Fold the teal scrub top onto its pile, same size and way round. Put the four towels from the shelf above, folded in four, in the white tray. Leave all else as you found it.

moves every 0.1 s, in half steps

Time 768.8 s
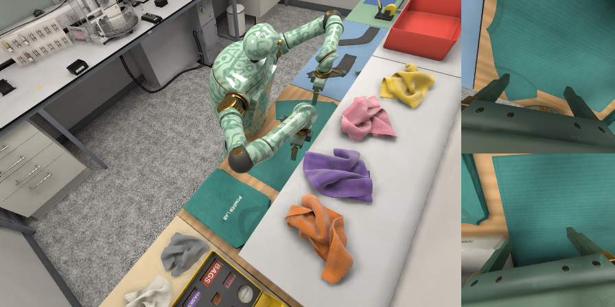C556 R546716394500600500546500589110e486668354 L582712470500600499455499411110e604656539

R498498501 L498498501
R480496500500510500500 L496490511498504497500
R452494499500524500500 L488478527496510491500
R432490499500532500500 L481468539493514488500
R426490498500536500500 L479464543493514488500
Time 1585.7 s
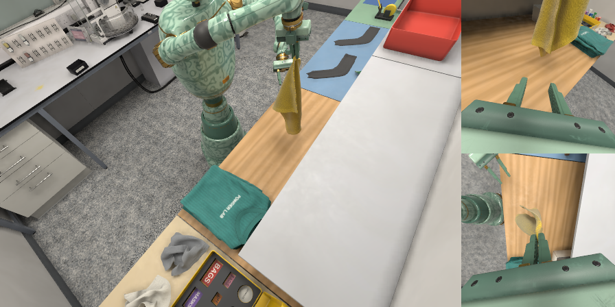C556 R545639449519598503591483462004e465605446 L549719506504552415400500495044e546665622

L478498444493488498500
L478500447493490500500
L479500446494490499500
L482500449494490499500
L485500454494492499500
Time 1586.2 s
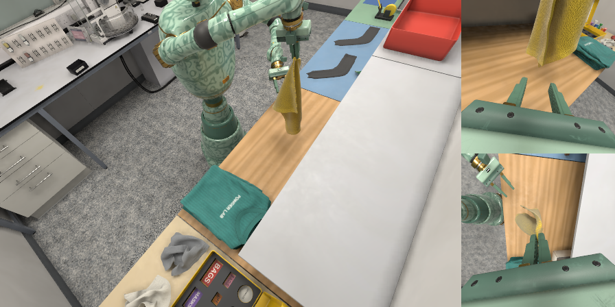C556 R545639449519598503591483462004e465605446 L544720492512547413401500486044e542682613

L492502459494494499500
L495502464496494498500
L497500465496494498500
L498500467497494500500
L499500478
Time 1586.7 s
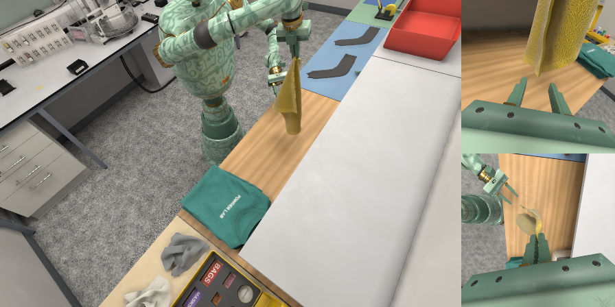C556 R545639449519598503591483462004e465605446 L543720483517544412402500481044e539691604

hold
hold
hold
hold
hold
hold
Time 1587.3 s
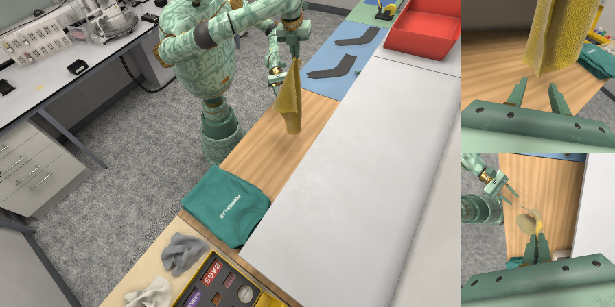C556 R545639449519598503591483462004e465605446 L543720482517544412402500481044e539691603

hold
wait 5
Le503496498
L500500490
L502504479
L502506473
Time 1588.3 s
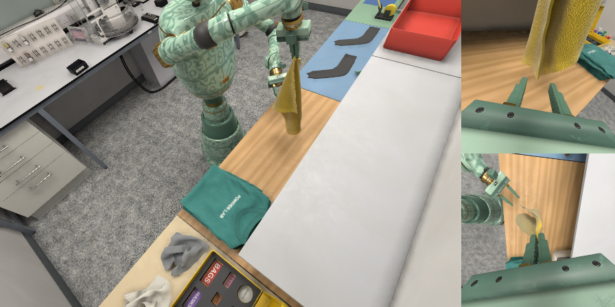C556 R545639449519598503591483462004e465605446 L543720481517544412402500481044e540691601

L504504475
L504502475
L504504475
L504504475
L502502476
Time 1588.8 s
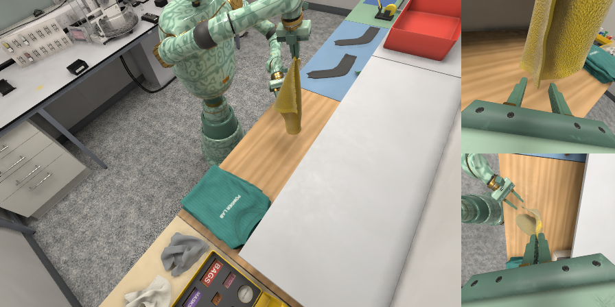C556 R545639449519598503591483462004e465605446 L544722473517544412402500481044e540693594

L502502486
L499500496
hold
hold
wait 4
L500500500499500498460
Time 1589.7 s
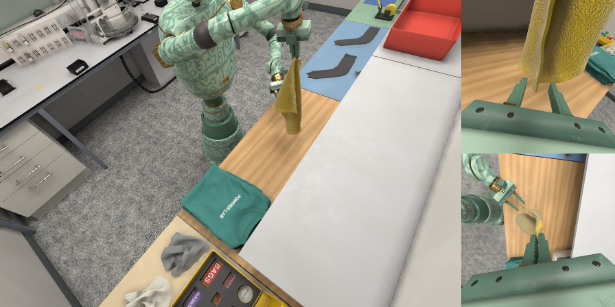C556 R545639449519598503591483462004e465605446 L545722471517544412402500481044e540693592

L500500500499500498460
L498498501500500500460
L498498501500500500486
hold
hold
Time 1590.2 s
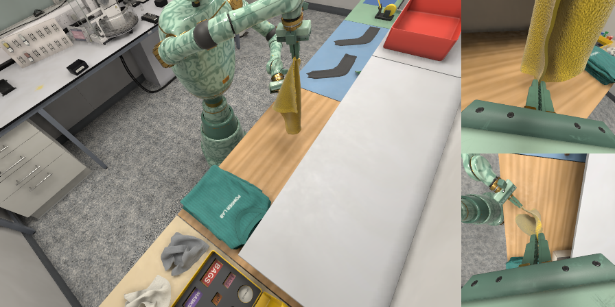C556 R545639449519598503591483462004e465605446 L544722471517544412402500481002e540693592

hold
hold
hold
hold
hold
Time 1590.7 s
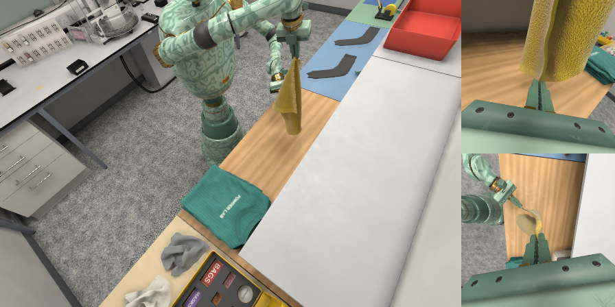C556 R545639449519598503591483462004e465605446 L544722471517544412402500481002e540693592

hold
hold
hold
hold
hold
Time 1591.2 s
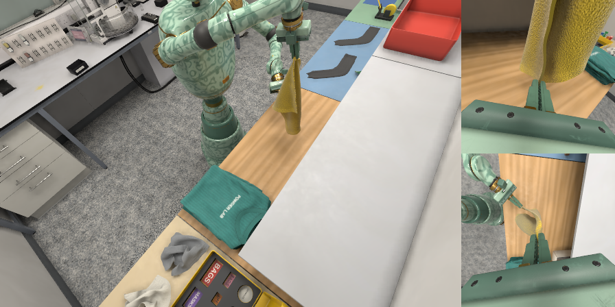C556 R545639449519598503591483462004e465605446 L544722471517544412402500481002e540693592

hold
hold
hold
hold
hold
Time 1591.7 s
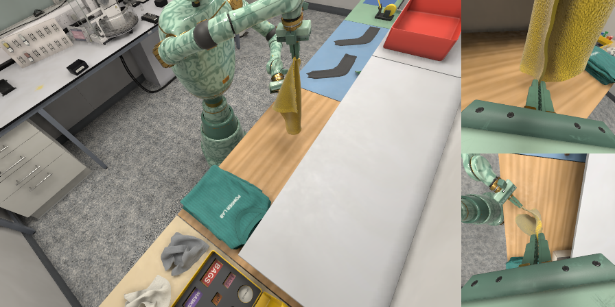C556 R545639449519598503591483462004e465605446 L544722471517544412402500481002e540693592

hold
hold
hold
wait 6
R493502498502502499500 L508480514508504501500
R485504494502504499500 L518460527517510502500
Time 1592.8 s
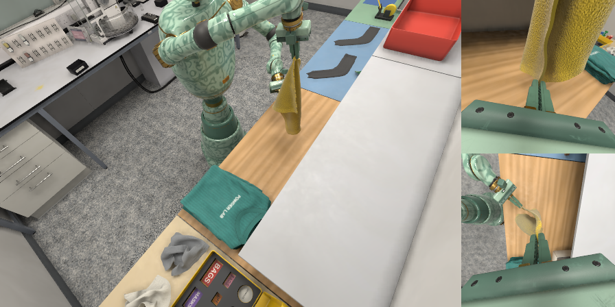C556 R544639449520598503591483461004e464605445 L545721472516545412402500482002e541691592

R481504492502504499500 L522450533520514503500
R481504492504504499500 L522450533520514503500
R482506493504504499500 L523450535520514503500
R481508492504504499500 L521450534520514503500e536410515
R480512490503504500500 L521454534521514502500e528416511
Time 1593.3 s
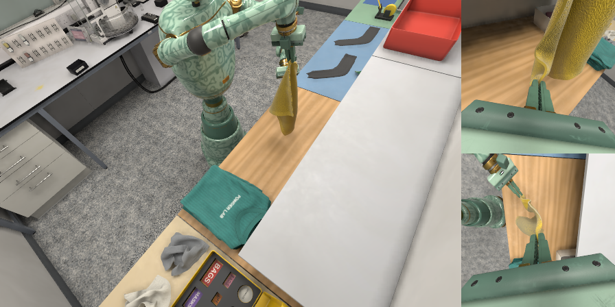C556 R540641447521598505589483457004e459606438 L551710480507559419400501492002e554669597

R474518489503504500500 L518456534523516500500e522426506
R469528488504506499500 L514462532526516498500
R464536485506506501500 L511466532529516498500
R461538484507506502500 L511466532530516497500
R461540484505506504500 L511468532530516497500
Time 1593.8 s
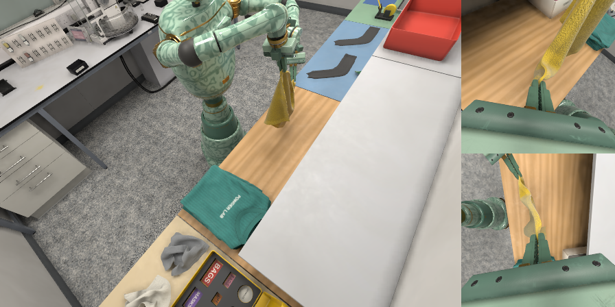C556 R533648443521597508587485452004e450610428 L555700488497575434400501506002e558653597

R461540484505506504500 L511468532530516497500
R461542484505506504500 L511468532530518497500
R462542486507506502500 L510468530530518497500
R463544487505506504500 L506472528529518496500
R464546492505506504500 L501482524525520494500
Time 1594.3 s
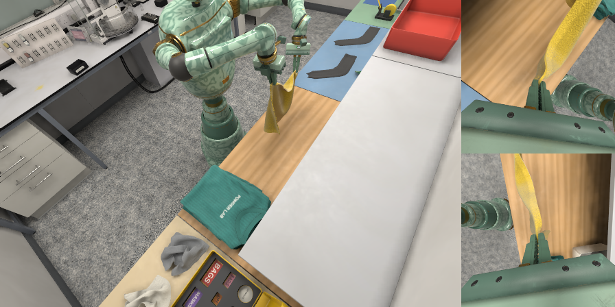C556 R522661439519597512584490447004e441617420 L558691497491591459403501522002e559643592

R463552497504504505500 L496494521523522490500
R464554502504504505500 L492500519520522490500
R464556502504504505500 L490500517521522492500
R464554502504504505500 L493500518521522492500
R463554500504504505500 L492498516520522490500
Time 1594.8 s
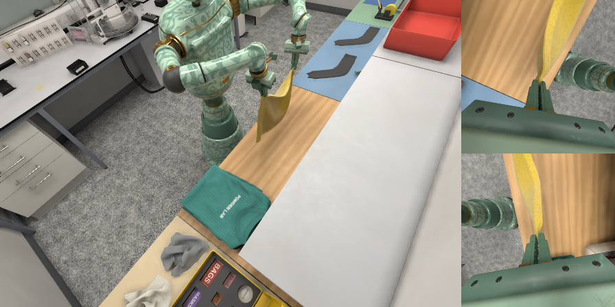C556 R513675439516598514582495443004e434625415 L556691502493598479409502542002e560638586

R464556502504504505500 L493498518520522490500
R464556502504504505500 L490498517520522490500
R464554502504504505500 L493500518520520490500
R466550501504504505500 L494500515518520491500
R478532501 L496498511514514495500
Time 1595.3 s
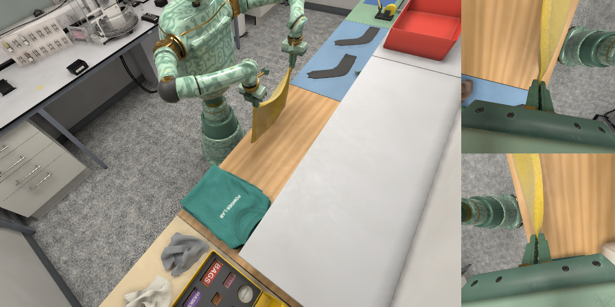C556 R505689439513598516580499441004e427632411 L555691506499600496418501557002e560634580

hold
hold
hold
hold
hold
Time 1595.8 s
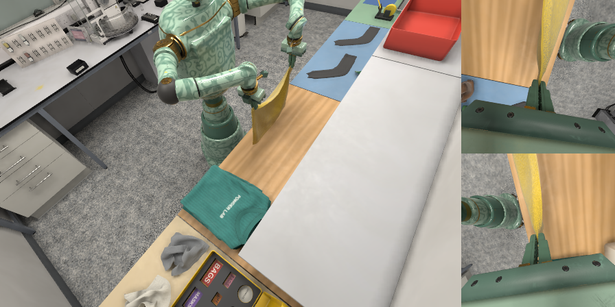C556 R503691439512598517580500440004e427633411 L554691507500600500420500560002e559633579

hold
hold
hold
R497498500e499510498 L500498500e501500502
Re498514497 Le501504502
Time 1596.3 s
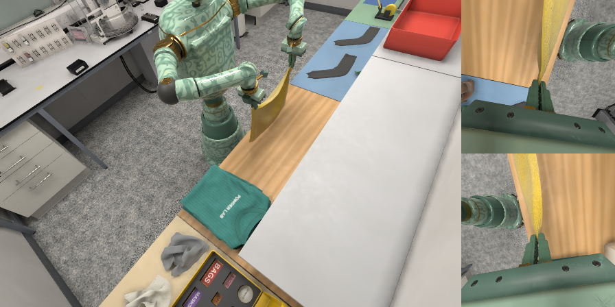C556 R503691439512598517580500440004e426634411 L554691507500600500420500560002e559633579

R500498500e499514498 Le503506500
Re500510497 Le501508502
Re500514497 L498498501e504510502
R498498501e499518496 Le503514500
Re499520496 L500496500e504514502
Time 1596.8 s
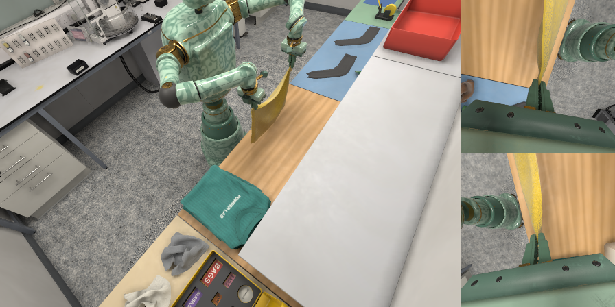C556 R503691439513598517580500440004e427638410 L554691507500600500420500560002e560636579

Re502518496 Le506514501
Re502522496 Le503516500
R498496501e502520496 Le503514500
Re500516497 Le500510500
Re502520496 L498500501500500500500e502514499
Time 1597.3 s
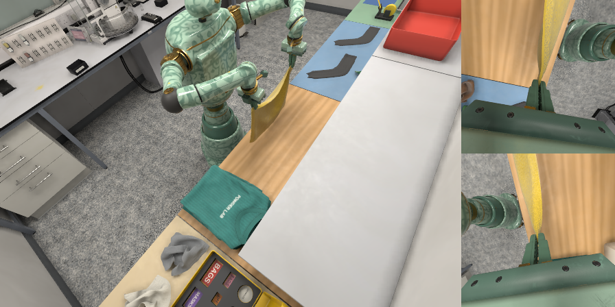C556 R503691439513598517580500440004e427643409 L554690507500600500420500560002e561640579

Re504526495 Le503520498
R500498500e505524496 L500498500e503518498
Re505520496 Le502514499
Re505522496 Le502516499
R498500501e506526495 L500500500e503520498
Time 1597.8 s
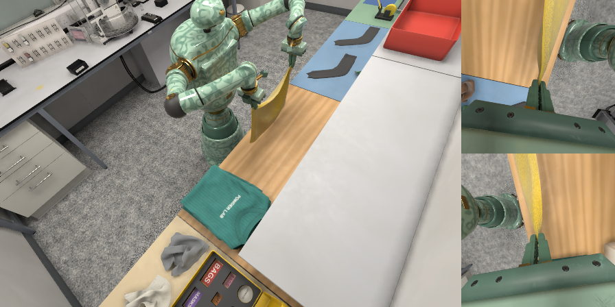C556 R503691439513598517580500440004e428649408 L554690507500600500420500560002e562644578

R500500500e505522496 Le502516496
Re506518498 Le500514497
R498500501e508522497 Le500518497
Re508524497 Le502518496
R500500500e506518498 L500500500e500512497
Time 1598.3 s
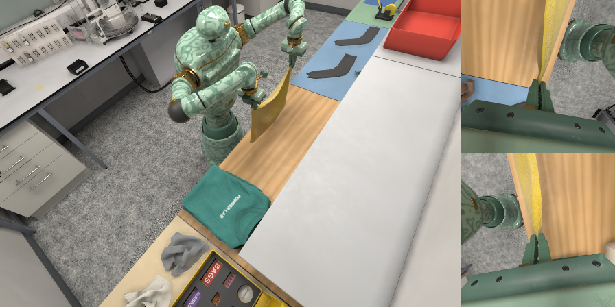C556 R503691439513598517580500440004e430655407 L554691507500600500420500560002e562649578

Re504512499 Le500508497
hold
Re502506499 L500500500e502506499
hold
hold
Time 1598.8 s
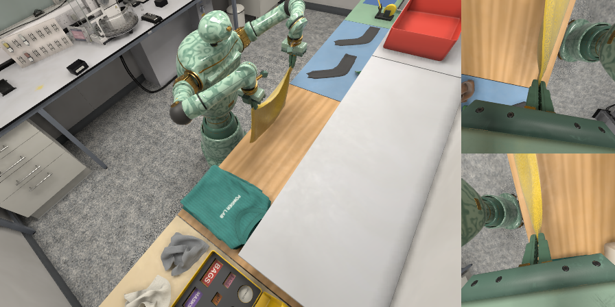C556 R503691439513598517580500440004e430657407 L554691507500600500420500560002e562651577

R500500500
hold
hold
hold
hold
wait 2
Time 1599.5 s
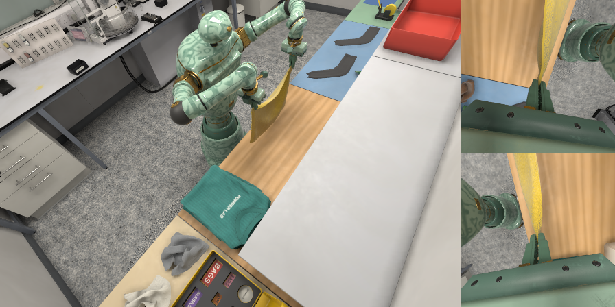C556 R503691439513598517580500440004e430657407 L554691507500600500420500560002e562651577

R504520492 L509520498
R513540480 L518540494
R525544474499500498500 L530544483497500500500
R534536472496500495500 L536536475496500495500
R535534474495500494500 L535534474495500494500
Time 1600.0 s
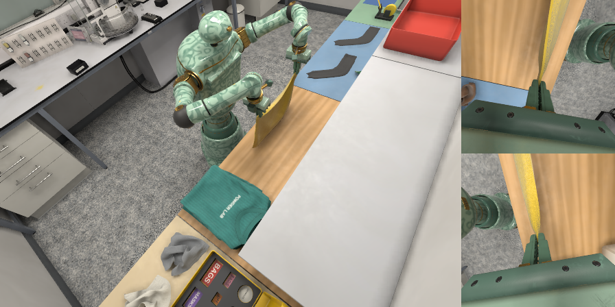C556 R509700433514598515580498440004e432661406 L561700503502600499420502560002e565657575

R534536475 L534536475
R534538475498500497500 L532538476498500497500
R535538477 L532540476498500497500
R530540477498502497500 L530540477
R529542478 L529540478498500497500
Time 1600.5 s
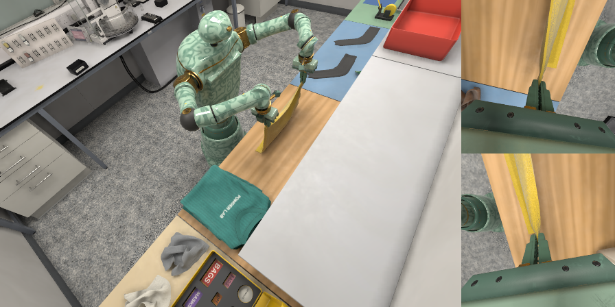C556 R517711426517598513580495440004e438666406 L570710496504600497420505560002e567665570

R529542478 L529542478
R529542478499500498500 L529542478498502497500
R529542478498500497500 L529542478
R529542478 L529542478498500497500
R529542478498500497500 L527544480
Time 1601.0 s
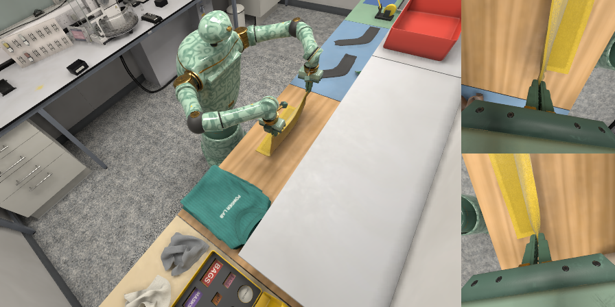C556 R525721421518598513580493440004e443672406 L577721491505600496420507560002e568673565

R529542478498500497500 L527544480498500497500
R529542478498500497500 L529542478
R530542480498502497500 L529540478498500497500
R530542477498502497500 L529542478498500497500
R530542477498500497500 L529542478498502497500
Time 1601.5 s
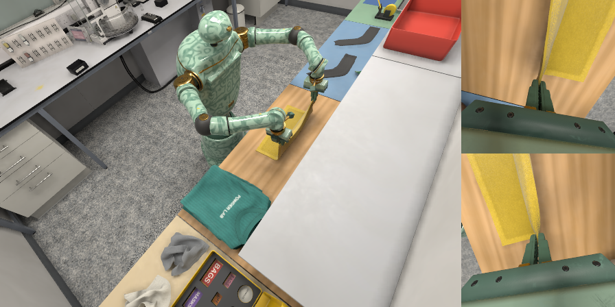C556 R533733415520597511580491440004e450678408 L585732485507600495420509559002e568681559

R530542477498500497500 L529542478496500495500
R530540477496500495500 L530540477496500495500
R530538477496500495500 L530540477496500495500
R529536478496500495500 L529536478496500495500
R519522486 L518522487
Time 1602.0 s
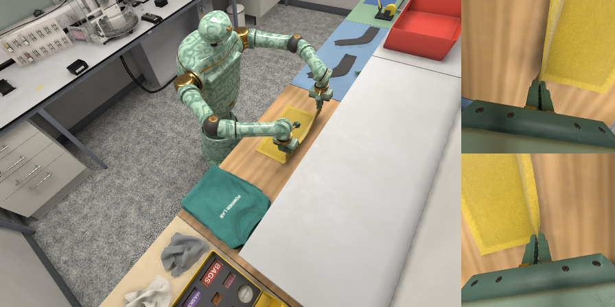C556 R541745408522597509580487441004e457685411 L594744478510599492420513559002e566689552

hold
hold
L498498501
hold
R498498501500500497500 L497498502
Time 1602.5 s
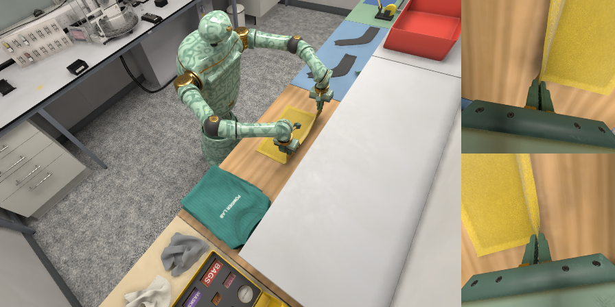C556 R542745408523597509580487441004e458685411 L594745478511599492420514559002e566689552

R486488508502500493500 L482488513506500491500
R471480514506500488500 L469478526510498483500
R465474516508498487500 L460474530513496480500
R463478517509498486500 L458476534514496479500
R463488520508498487500 L461486534510496480500
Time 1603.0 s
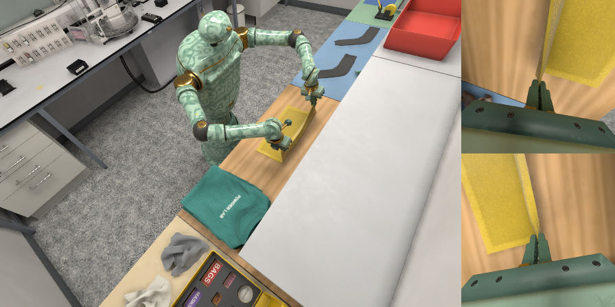C556 R534741412533593514578481441004e446686406 L586740485526596501422521559002e567684556

R458496524503498488500 L459494533506496481500
R456502528500498487500 L458502534503496480500
R454508529499498486500 L457506532502498479500
R456518528498498487500 L458516531497498482500
R460524527494498489500 L462522529493498488500
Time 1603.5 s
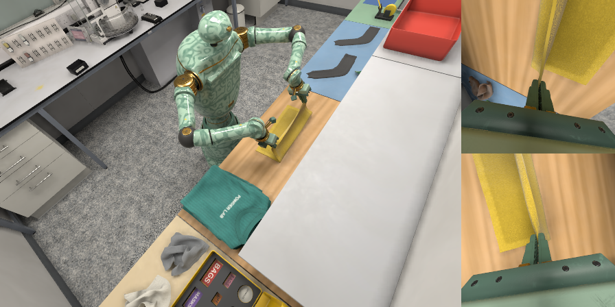C556 R523743419544589514577471442004e429689402 L575742493542591502425534556002e568681561

R463528527493500490500 L463528527492500489500
R463528527493500490500 L465528526492500489500
R463530527494500492500 L465530526492500489500
R465534526494500492500 L466532525492500489500
R468536524494500492500 L466534525493500490500
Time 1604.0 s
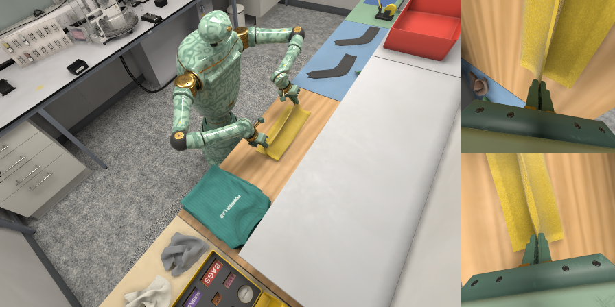C556 R514752426551586508574462445004e418694402 L566751500551586495429546553002e569684565

R468536524494500492500 L468536524493500490500
R467536522495500494500 L468536524493500490500e499518496
R470534523495500494500 L470534523493500490500
R481522514 L481520514
hold
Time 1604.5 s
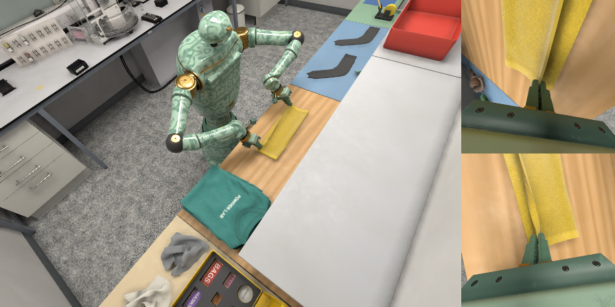C556 R508759431555583505572456446004e412698403 L560758505557581491432553551002e569689564

L498500501
hold
hold
R492500503496500495500 L497500502498500497500
R486504508493500490500 L494502505495500494500
R481504512490500487500 L492502509493500490500
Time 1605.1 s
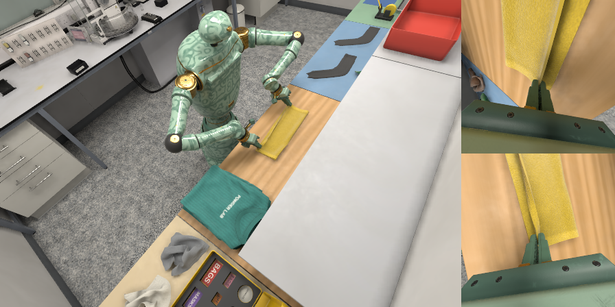C556 R506760431557582503571453447004e410699403 L559759505559580490433555550002e569690564

R483502510492500489500 L492502509494500492500
R489502506495500494500 L494500505496500495500
R497500502498500497500 L498500501
hold
hold
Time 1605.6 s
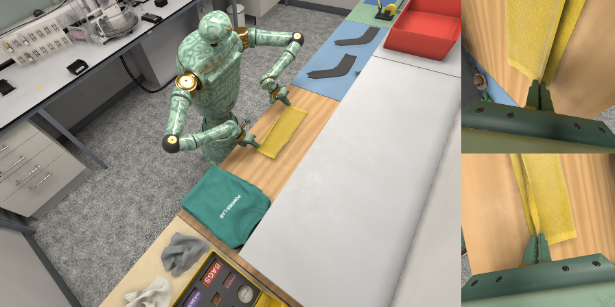C556 R504760433562579500568447449004e406700404 L558759506562578488435559548002e569691563

hold
hold
R497496500499502506528 L498494501500502503530
R497492500500504510500 L498492501
L500494503500500503500
R500496503
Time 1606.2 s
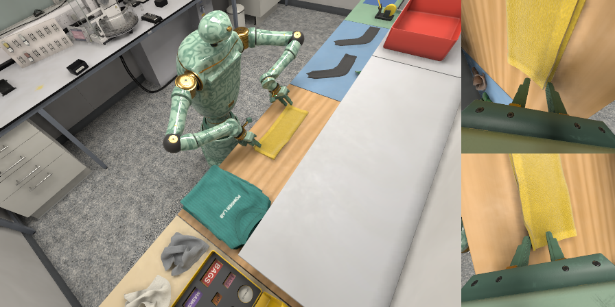C556 R504759433558581499569450448032e408699403 L558758507560579487434557549032e569690565

hold
hold
R500500500
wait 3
R492500506502502516500 L490500507502504513500
R487502512503506530500e544482492 L482502513508506527500
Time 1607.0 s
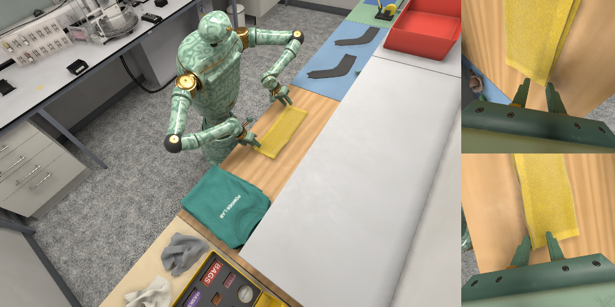C556 R503760433552585499572456447032e410699403 L556759508555583488432552551032e569690566

R485502516505508536500 L480502517508506531500
R480502517506508538500 L480502517508506531500
R476504521503506538500 L476502521506506535500
R472502523499506536500 L476500521506508535500
R476490515499510526500 L485492516506516528500
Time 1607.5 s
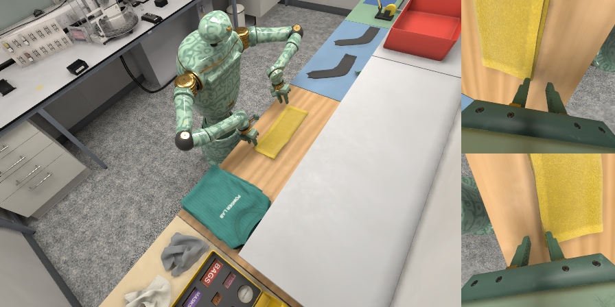C556 R497760439523597499578481440032e424695402 L551759512527596491424527559032e570689578

R481476504501514514500 L496480508504526519500
R483468498504516505500 L501472502504532512500
R485464496504518502500 L504470502506536508500
R487464492503520500500 L507472500506538505500
R485464486503520500500 L512476499506536505500
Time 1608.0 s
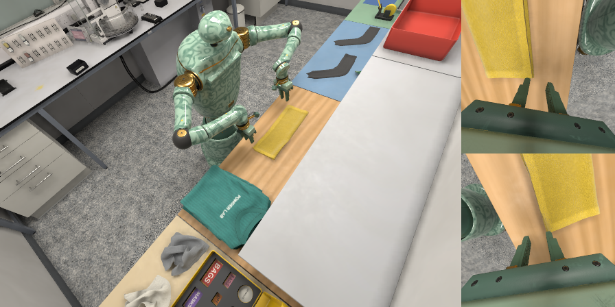C556 R493752438518598499568486428032e422691401 L552752513514598489443517581032e569686585

R481464482502520499500 L515480496506536505500
R479464478500520500500 L516482495505538504500
R479466478500520500500 L518482494505538504500
R480466477500522500500 L518484494505538504500
R480466477500522500500 L517484492505536504500
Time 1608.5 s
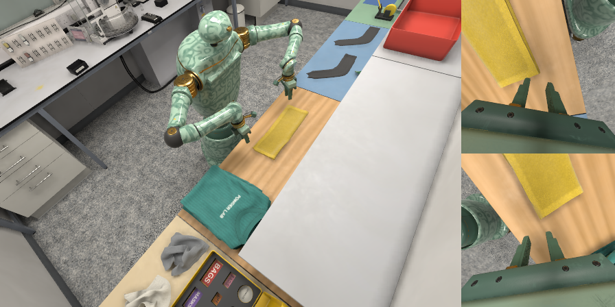C556 R488743432519598496552486416032e414687401 L556747511507599491474511596032e569684586

R482468479501518502500 L516486495505534504500
R488478487501512502500 L510490497504522502500
hold
hold
hold
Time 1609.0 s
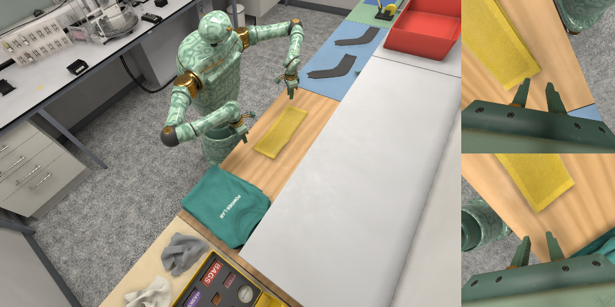C556 R486739430518598495546487412032e411685401 L558746510504600492486508599032e569684586

R493480490499510498500 L506504491500514500513
R486462481500520497500 L512508483501530502500
R483454478500524497500 L514510479500536503500
R482454479500524497500 L514510479500536503500
R483454478500524497500 L514510482501534502500
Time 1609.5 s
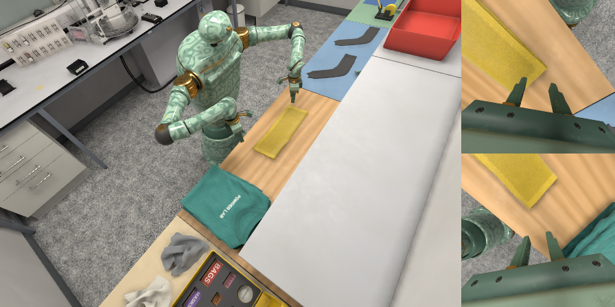C556 R483730425519598492532487406032e406682402 L561748506501600492509508599045e570687582

R483454478502524499500 L516510481501534502500
R483456478502526499500 L514514482500536503500
R484456479500528497500 L514516482498536501500
R486458481500530497500 L512518483498536501500
R484460479499530496500 L512520483498534501500
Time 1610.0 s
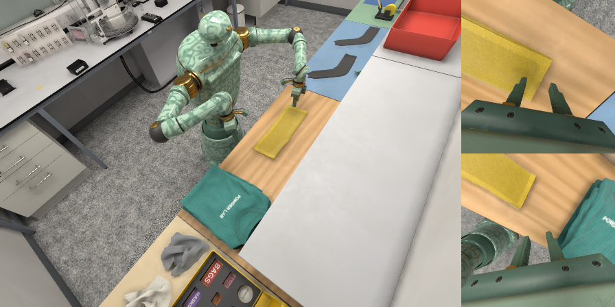C556 R479719419519598489507487401032e401679403 L565752501497600492541508591045e570692578

R484460479499532496500 L515524484497534502500
R486462481500530497500 L514520485497532502500
R492476489502518499500 L508512491498522501500
R496492495500506500500 L502504496
hold
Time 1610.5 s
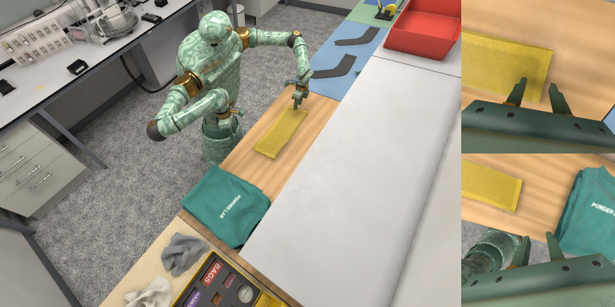C556 R476712415519597486487488402032e398677404 L568756498493599492560511579045e569696575

hold
hold
L500498503 B500499500
L502498506 B500498500
L503498508 B500496500
L504500509 B501495500
